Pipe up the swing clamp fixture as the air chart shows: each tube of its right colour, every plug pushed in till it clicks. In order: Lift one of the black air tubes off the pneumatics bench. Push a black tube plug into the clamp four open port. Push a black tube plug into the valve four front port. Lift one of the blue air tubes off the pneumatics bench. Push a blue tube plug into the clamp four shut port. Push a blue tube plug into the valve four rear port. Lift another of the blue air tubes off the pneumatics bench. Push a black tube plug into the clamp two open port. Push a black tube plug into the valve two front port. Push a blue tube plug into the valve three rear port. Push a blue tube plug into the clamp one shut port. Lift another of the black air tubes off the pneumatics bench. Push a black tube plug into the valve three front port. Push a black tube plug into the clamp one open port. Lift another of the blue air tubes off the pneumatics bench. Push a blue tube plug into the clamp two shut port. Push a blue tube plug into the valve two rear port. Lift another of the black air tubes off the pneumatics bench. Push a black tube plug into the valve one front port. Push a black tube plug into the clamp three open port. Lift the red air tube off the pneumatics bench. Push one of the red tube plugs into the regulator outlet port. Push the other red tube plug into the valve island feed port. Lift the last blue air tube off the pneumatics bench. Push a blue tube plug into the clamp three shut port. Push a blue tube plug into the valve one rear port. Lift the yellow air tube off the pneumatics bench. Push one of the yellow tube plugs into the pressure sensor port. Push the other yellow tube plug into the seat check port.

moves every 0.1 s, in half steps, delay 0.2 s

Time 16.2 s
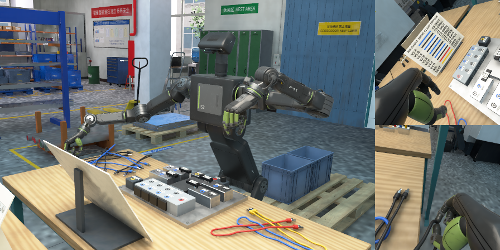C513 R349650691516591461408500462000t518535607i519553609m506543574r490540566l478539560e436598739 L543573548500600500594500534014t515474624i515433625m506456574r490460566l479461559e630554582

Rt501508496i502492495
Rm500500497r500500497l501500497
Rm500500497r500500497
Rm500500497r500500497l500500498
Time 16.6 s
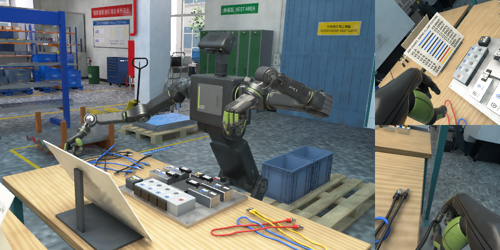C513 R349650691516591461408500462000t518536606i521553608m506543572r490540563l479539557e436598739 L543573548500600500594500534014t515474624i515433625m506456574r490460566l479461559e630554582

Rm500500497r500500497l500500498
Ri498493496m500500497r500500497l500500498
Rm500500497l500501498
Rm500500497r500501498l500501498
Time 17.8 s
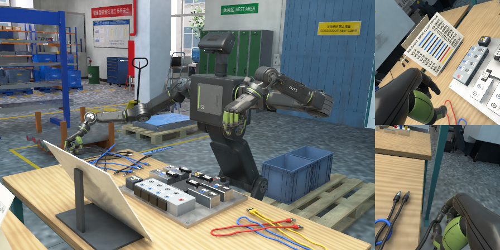C513 R350644690516591461408500462000t518536606i519552608m506545563r490542556l478541551e437597744 L543573548500600500594500534014t515474624i515433625m506456574r490460566l479461559e630554582

R569422484e519474567
R576424482501498498500e516464564
R576426480
R576426480500498500500
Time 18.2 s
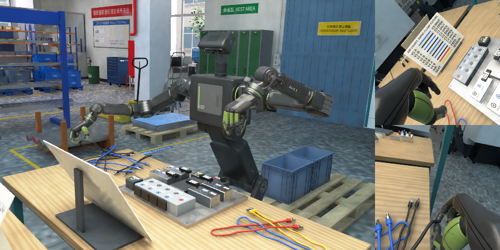C513 R362629688515591462407499462000t518536606i519553608m506545563r490543556l478541551e441592759 L543573548500600500594500534014t515474624i515433625m506456574r490460566l479461559e630554582

R574424481502498501500
R573424483
R570420484
R569418484503500499500
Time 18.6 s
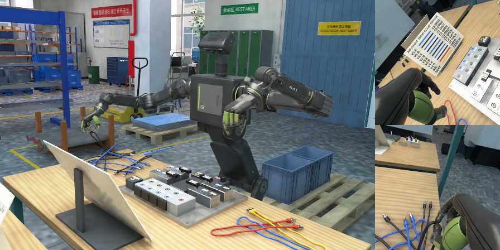C513 R378613683514592463408499462000t518536606i519553608m506545563r490543556l478541551e444584768 L543573548500600500594500534014t515474624i515433625m506456574r490460566l479461559e630554582

R567416483
R564416484
R561414485502498501500
R556410488
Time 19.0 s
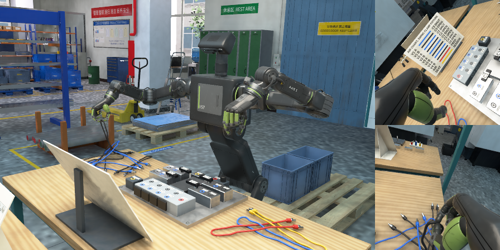C513 R393596680514592464408500462000t518536606i519552608m506545563r490543556l478541551e443577770 L543573548500600500594500534014t515474624i515433625m506456574r490460566l479461559e630554582

R549406489503500499500
R544404491503500499500
R537400493
R528398494
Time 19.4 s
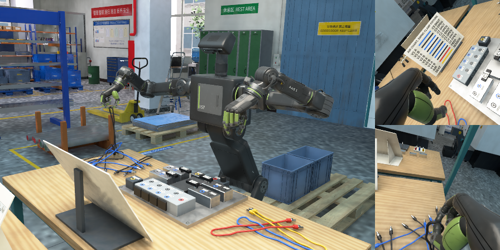C513 R405577677514593466408500462000t518536606i519552608m506545563r490543556l478541551e440558772 L543573548500600500594500534014t515474624i515433625m506456574r490460566l479461559e630554582

R519398495502500501500
R510404497
R504412500
R502428501500500500500
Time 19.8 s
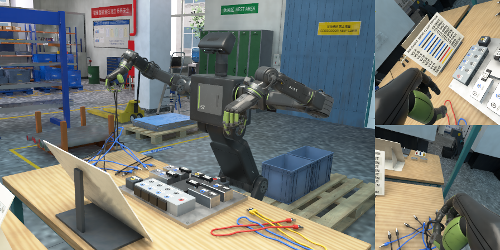C513 R410553675513594468408499462000t518536606i519552608m506545563r490543556l478541551e445531771 L543573548500600500594500534014t515474624i515433625m506456574r490460566l479461559e630554582

R500444500 L499498502
R499468502500498500500
R501488503
hold
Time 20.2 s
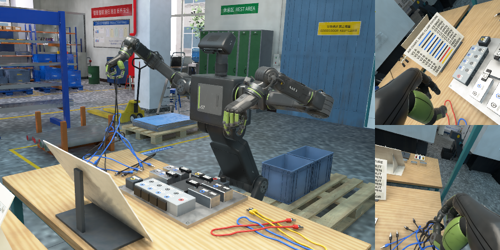C513 R411541675513594468408499462000t518536606i519552608m506545563r490543556l478541551e448522769 L543573548500600500594500534014t515474624i515433625m506456574r490460566l479461559e630554582

hold
hold
hold
R499498502
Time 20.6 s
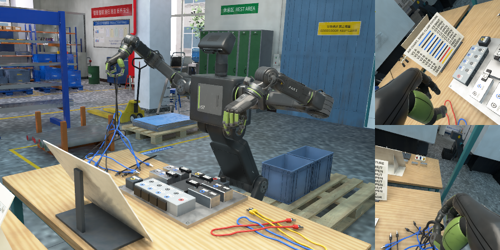C513 R411541675513594468408500461000t518536606i519552608m506545563r490543556l478541551e448522769 L543573548500600500594500534014t515474624i515433625m506456574r490460566l479461559e630554582

hold
hold
R501498503
hold
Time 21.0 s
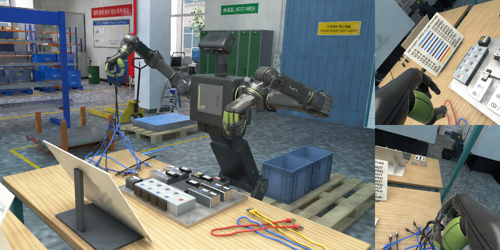C513 R410541675513594468408500461000t518536606i519552608m506545563r490543556l478541551e448523769 L543573548500600500594500534014t515474624i515433625m506456574r490460566l479461559e630554582

R501498503
hold
hold
R489502489
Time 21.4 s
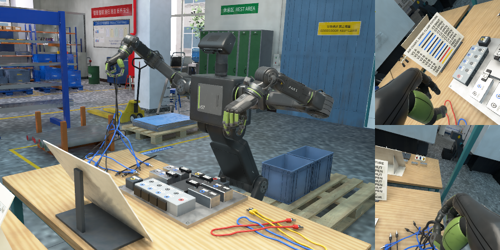C513 R410542675513594468408500461000t518536606i519552608m506545563r490543556l478541551e448523769 L543573548500600500594500534014t515474624i515433625m506456574r490460566l479461559e630554582

R475508477
R462512466
R454516459
R451518455
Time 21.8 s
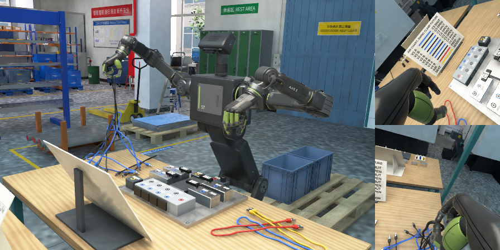C513 R405543671513594469408500461000t518536606i519552608m506545563r490543556l478541551e447519765 L543573548500600500594500534014t515474624i515433625m506456574r490460566l479461559e630554582

R449518454
R451516455
R456514459
R465512469
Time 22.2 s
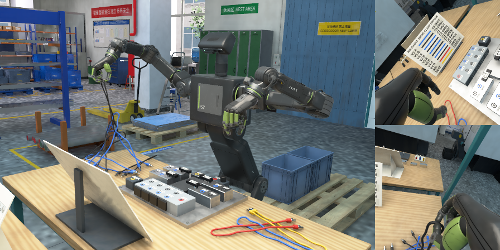C513 R393548659513594469408500461000t518536606i519552608m506545563r490543556l478541551e442513754 L543573548500600500594500534014t515474624i515433625m506456574r490460566l479461559e630554582

R473508477
R485504488
hold
R501496503
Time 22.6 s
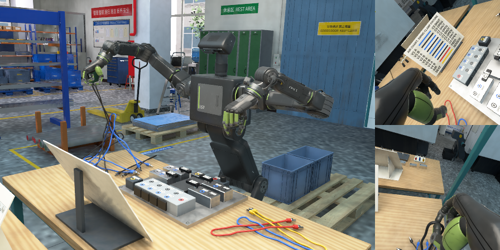C513 R388551654513594469408500461000t518536606i519552608m506545563r490543556l478541551e440512747 L543573547500600500594500534014t515474624i515433625m506456574r490460566l479461559e630554582

R501496503500502500500
hold
hold
L479502520504498501500
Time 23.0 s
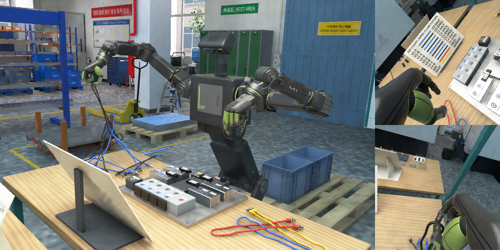C513 R388550654513594469408500461000t518536606i519552608m506545563r490543556l478541551e440512747 L543573548500600500594500534014t515474624i515433625m506456574r490460566l479461559e630554582

L458506542507496503500
L441510559511496504500
L433510568513494505500
L428512571513494505500
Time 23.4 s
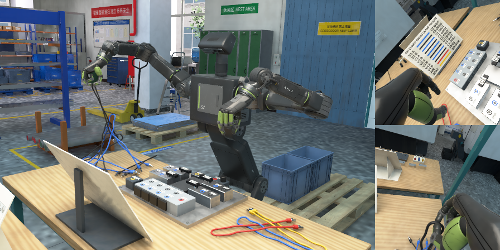C513 R388550654513594469408500461000t518536606i519552608m506545563r490543556l478541551e440512747 L533575557498600507593500536014t515474624i515433625m506456574r490460566l479461559e627555579

L427512572515494506500
L427512572514494508500
L427512572514494508500
L427514572514494508500e437510469
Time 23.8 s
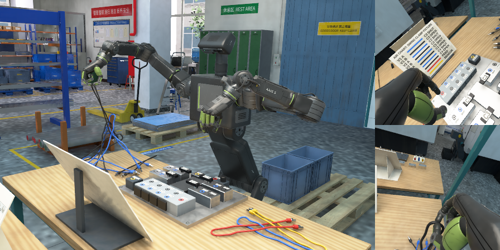C513 R387550654513594469408500461000t518536606i519552608m506545563r490543556l478541551e440512747 L519578571493599515591500541014t515474624i515433625m506456574r490460566l479461559e616558572

L429514573514492508500e434506472
L429512573512492507500e425510473
L429512573512494507500
L428514571514494508500
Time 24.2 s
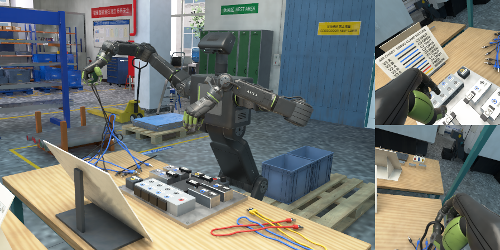C513 R387550654513594469408500461000t518536606i519552608m506545563r490543556l478541551e440512747 L500581589487596526589500546014t515474624i515433625m506456574r490460566l479461559e601560566

L428514571514494508500
L429514571514494508500
L429514571512492509500
L429514571512492509500
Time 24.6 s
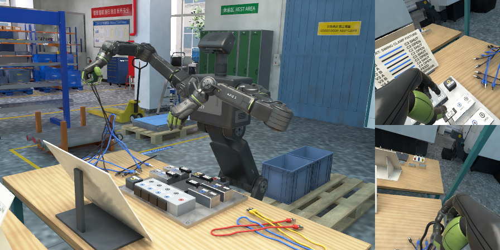C513 R387550654513594469408500461000t518536606i519552608m506545563r490543556l478541551e440512747 L486584602481592534587499549014t515474624i515433625m506456574r490460566l479461559e581564563

L429514571512494509500e408522511
L429516571513494510500e412522517
L430518569513492510500
L431522568512492509500
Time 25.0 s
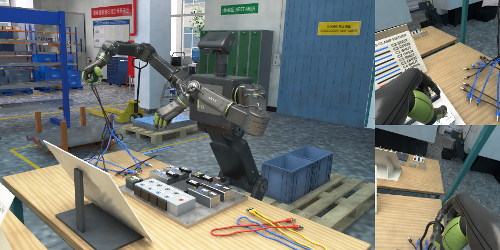C513 R387550654513594469408500461000t518536606i519552608m506545563r490543556l478541551e440512747 L469587618474587541584500554014t515474624i515433625m506456574r490460566l479461559e561569565

L430526565512494509500
L430530563512494509500
L430534563511492511500e435540546
L430538559511492511500e440540550
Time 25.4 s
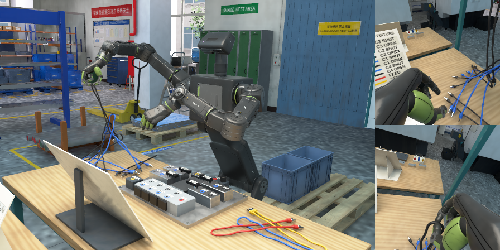C513 R387550655513594469408500461000t518536606i519552608m506545563r490543556l478541551e440512747 L451594635466581548581499559014t515474624i515433625m506456574r490460566l479461559e543577573

L430542554511494511500e447544553
L431548550511494511500e455548555
L435550546511494511500e464546555
L444548538508494507500e467536552
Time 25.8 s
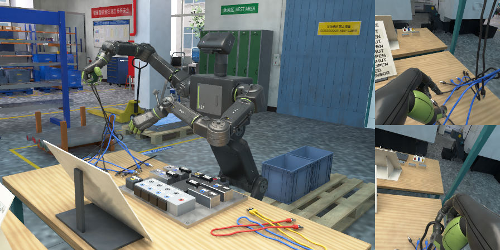C513 R387550655513594469408500461000t518536606i519552608m506545563r490543556l478541551e440512747 L436602646459574553579500562014t515474624i515433625m506456574r490460566l479461559e531586585

L454540531
L463530522
L475522514
L489512506499500502500
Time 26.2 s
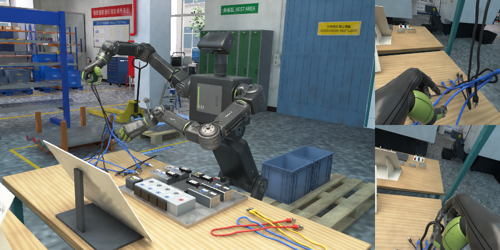C513 R387550655513594469408500461000t518536606i519552608m506545563r490543556l478541551e440512747 L425611653455571554577499564014t515474624i515433625m506456574r490460566l479461559e524592594

hold
hold
hold
hold
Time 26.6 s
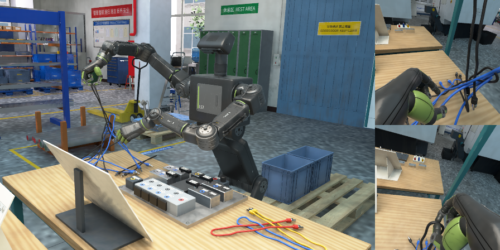C513 R387550654513594469408500461000t518536606i519552608m506545563r490543556l478541551e440512747 L423613654455571554577500564014t515474624i515433625m506456574r490460566l479461559e524593596

hold
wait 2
L505498498
hold
hold
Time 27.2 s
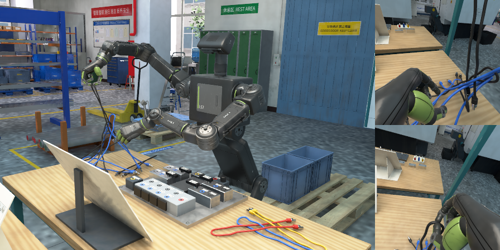C513 R387550655513594469408500461000t518536606i519552608m506545563r490543556l478541551e440512747 L423613654455571554577500564014t515474624i515433625m506456574r490460566l479461559e524593596

L502496501
L507490503498502499500
L517478507495508496500
L519474507492516493500
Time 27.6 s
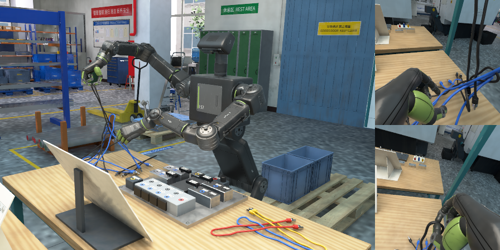C513 R387550654513594469408500461000t518536606i519552608m506545563r490543556l478541551e440512747 L424612654456571554577500563014t515474624i515433625m506456574r490460566l479461559e524592596

L513478505487524490500
L507484503483528489500
L505486504481530488500
L505486504480530490500e480448496
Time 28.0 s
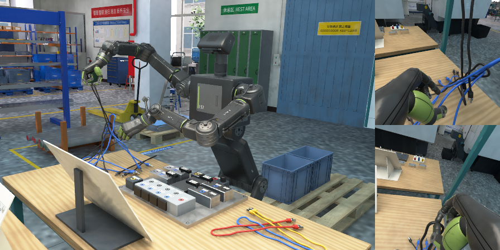C513 R387550654513594469408500461000t518536606i519552608m506545563r490543556l478541551e440512747 L426609655467578553585500552014t515474624i515433625m506456574r490460566l479461559e522585593

L507484505479530492500e479444498
L507484505479528494500e479432498
L506486507479528494500e479438505
L506486507479530494500
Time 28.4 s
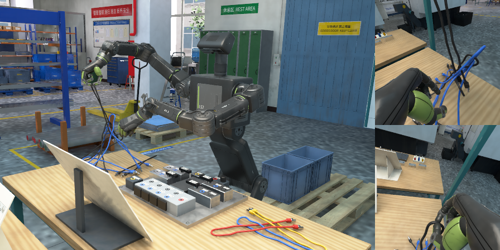C513 R387550654513594469408500461000t518536606i519552608m506545563r490543556l478541551e440512747 L428607656486588545596500529014t515474624i515433625m506456574r490460566l479461559e518572592

L505488508478530496500
L505488508477528498500
L507488509477528500500
L507488509477530500500
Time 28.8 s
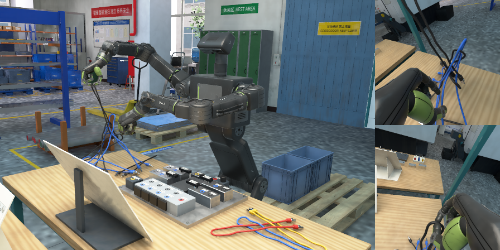C513 R387550655513594469408500461000t518536606i519552608m506545563r490543556l478541551e440512747 L429605658497594533600500510014t515474624i515433625m506456574r490460566l479461559e514564594

L506488513478530500500
L504490512478530502500
L504492512479530505500
L503492514478528507500
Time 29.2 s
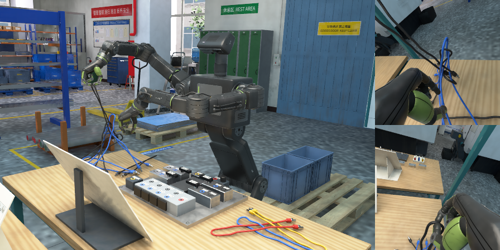C513 R387550655513594469408500461000t518536606i519552608m506545563r490543556l478541551e440512747 L430603659502599516599500488014t515474624i515433625m506456574r490460566l479461559e511559598

L503492514478528507500
L505494515478530507500
L503496514479530509500e492482514
L501496513481530510500
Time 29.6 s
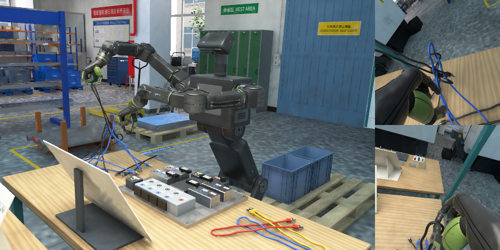C513 R387550655513594469408500461000t518536606i519552608m506545563r490543556l478541551e440512747 L430602662500600499594500466014t515474624i515433625m506456574r490460566l479461559e509556601

L501496513481528510500
L501498513480528512500
L501498513482530514500e495508509
L501500513483530515500e495512507
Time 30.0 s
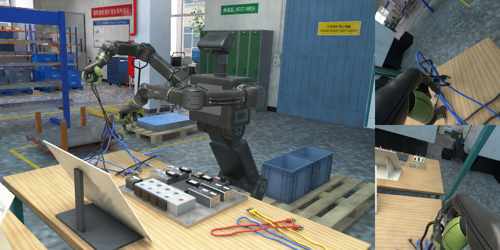C513 R387550654513594469408500461000t518536606i519552608m506545563r490543556l478541551e440511747 L429602664491599485584500446014t515474624i515433625m506456574r490460566l479461559e508553603

L502500511483530515500
L502502511483530515500
L500500511485530516500
L501502509486528518500
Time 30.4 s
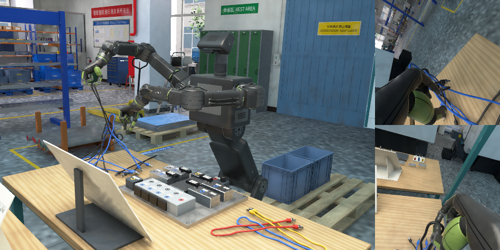C513 R387550654513594469408500461000t518536606i519552608m506545563r490543556l478541551e440511747 L428602667476594476569500428014t515474624i515433625m506456574r490460566l479461559e507555603

L501502509488528519500
L501502509488530519500
L502502507488530519500
L502504507490530520500e506518490
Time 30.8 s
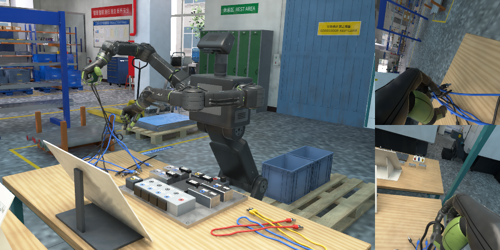C513 R387550654513594469408500461000t518536606i519552608m506545563r490543556l478541551e440511747 L427603669456586475549500413014t515474624i515433625m506456574r490460566l479461559e508556602

L501504509492530521500
L498504510493524517500
L492504514495518513500e497524507
L492504514499510508500e496524509
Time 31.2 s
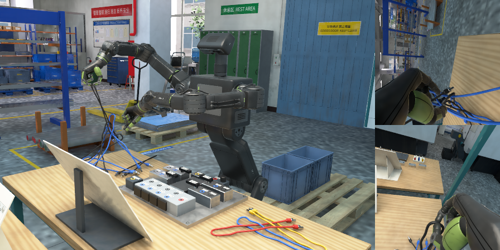C513 R387550654513594469408500461000t518536606i519552608m506545563r490543556l478541551e440512747 L425604671439577480530500405014t515474624i515433625m506456574r490460566l479461559e510559600

L497500507500504504500e498510506
Le499502502
hold
hold
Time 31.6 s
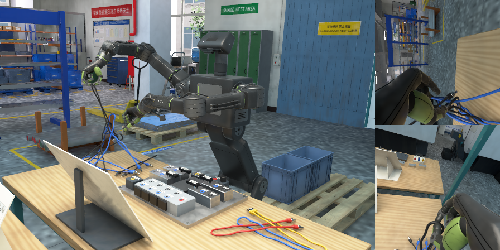C513 R387551655513594469408500461000t518536606i519552608m506545563r490543556l478541551e440512747 L423605673435574483525500403014t515474624i515433625m506456574r490460566l479461559e509562601

hold
hold
hold
L504498501
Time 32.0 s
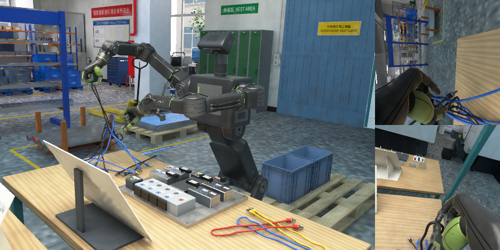C513 R387550654513594469408500461000t518536606i519552608m506545563r490543556l478541551e440511747 L424604673435574483525500403014t515474624i515433625m506456574r490460566l479461559e509562601

hold
hold
hold
L497514490
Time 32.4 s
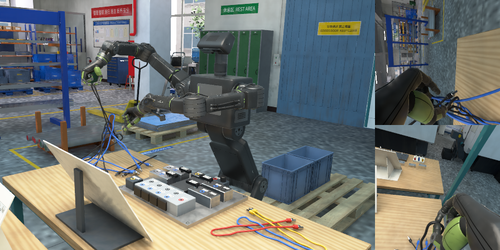C513 R387550655513594469408500461000t518536606i519552608m506545563r490543556l478541551e440511747 L424604673435574483525500403014t515474624i515433625m506456574r490460566l479461559e509562601

L492530482e504532500
L489532483e505548504
L488524487e502532507
L493512495e500514506
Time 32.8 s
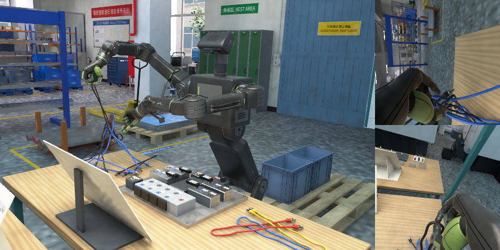C513 R387550655513594469408500461000t518536606i519552608m506545563r490543556l478541551e440511747 L422609671435574483525500403014t515474624i515433625m506456574r490460566l479461559e510568601

L500502500
hold
hold
hold
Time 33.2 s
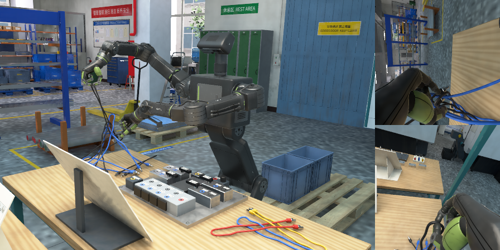C513 R387550655513594469408500461000t518536606i519552608m506545563r490543556l478541551e440511747 L420612670435574483525500403014t515474624i515433625m506456574r490460566l479461559e510569601

hold
hold
hold
Lt500495500i500505500
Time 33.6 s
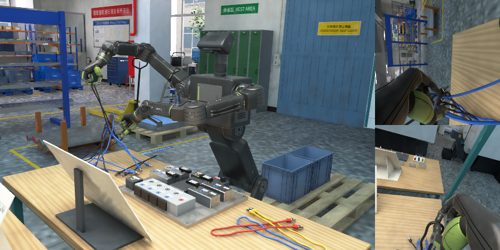C513 R387550654513594469408500461000t518536606i519552608m506545563r490543556l478541551e440511747 L420612670435574483525500403014t515474624i515433625m506456574r490460566l479461559e510569601

hold
Lt500495500i500505500
Lt500496500i500506500
Lt500496500i500505500
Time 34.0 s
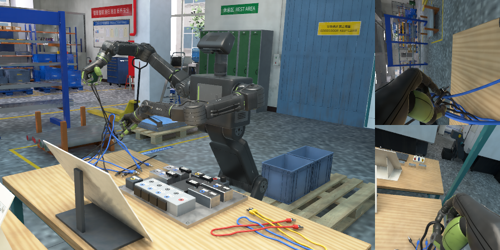C513 R387550655513594469408500461000t518536606i519552608m506545563r490543556l478541551e440511747 L420612670435574483525500403008t515470624i516437626m506457574r490460566l479461559e510569601

Lt500496500i501506500
Lt500496500i501506500
Lt500496500i501506500
Lt500495500i501507499
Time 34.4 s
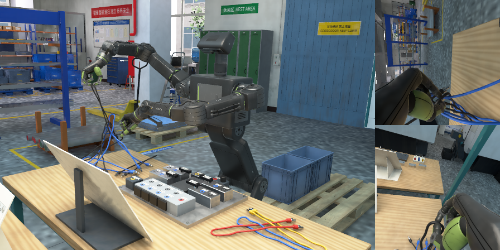C513 R387550654513594469408500461000t518536606i519552608m506545563r490543556l478541551e440511747 L420612670435574483525500403000t515465624i516444626m506457574r490460566l479461559e510569601

Lt500494500i501507498
Lt500492499i501507498
Lt500494498
Lt501490497i502512496m500500499r500500499l500500499
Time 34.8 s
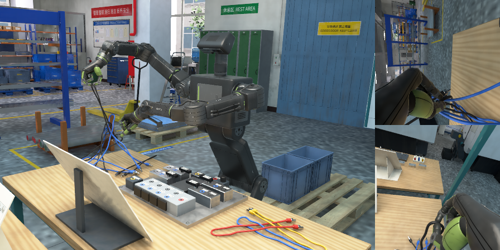C513 R387550654513594469408500461000t518536606i519552608m506545563r490543556l478541551e440511747 L420612670435574483525500403000t515463626i516445626m506457574r490460566l479461559e510569601

Lt501486495i502516494m500500497r500500497l501500497
Lt501484495i502516494
Lm500500497r500500497l501499497
Lm500500497r500500497
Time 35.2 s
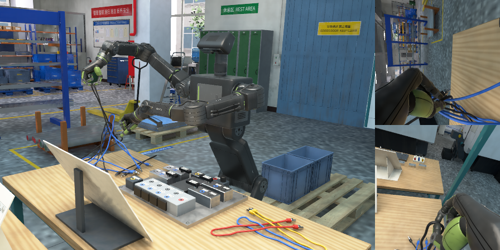C513 R387550654513594469408500461000t518536606i519552608m506545563r490543556l478541551e440511747 L420612670435574483525500403000t515463625i516446626m506456572r490460564l479461557e510569601

Lm500500497l500500498
Lm500500497r500500497l500500498
R506496502 Lm500500497l500500498
R510496513 L505490498m500500497r500499497l500499498
